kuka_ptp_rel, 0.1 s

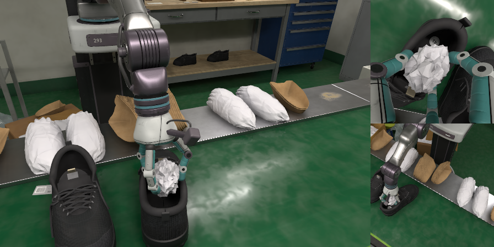R joints -1 79 42 44 96, 628 13 884, 26 0 -96, -8 -100 -3, 49, tips 0 -35 123, 26 15 123, -25 15 123. Torso joints 715. Camera 1000 -94 1230, -80 33 -51, 37 93 1

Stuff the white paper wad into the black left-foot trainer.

PTP_REL {A1 -0.13, A2 -1.22, A3 0.79, A4 0.43, A5 0.13}
GRIP(66.6)
SET_thumb({thumb_x 0.0, thumb_y -5.4, thumb_z 0.0})
SET_index({index_x 7.5, index_y 4.3, index_z -0.3})
SET_middle({middle_x -6.6, middle_y 4.3, middle_z 0.0})
